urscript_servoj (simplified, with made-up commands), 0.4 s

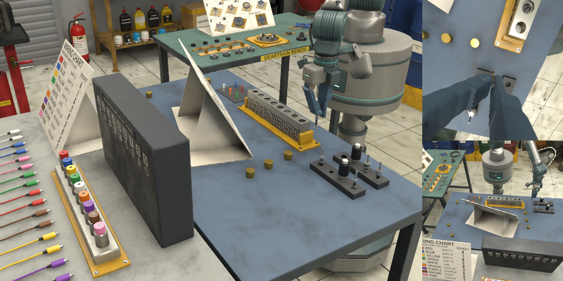R joints -35 46 85 0 49 -55, 544 365 160, 0 0 -100, -100 0 0, 3. Torso joints 305. Base. Camera 1344 1219 726, -40 -77 -50, -88 48 -2
servoj([-0.6182, 0.7958, 1.4899, -0.0019, 0.8553, -0.9541])
rq_move(245)
set_torso([0.305])
set_base([0.000, 0.000, 0.0000])

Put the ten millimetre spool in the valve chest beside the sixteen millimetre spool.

servoj([-0.4895, 0.6556, 1.7410, -0.0008, 0.7554, -1.0845])
rq_move(255)
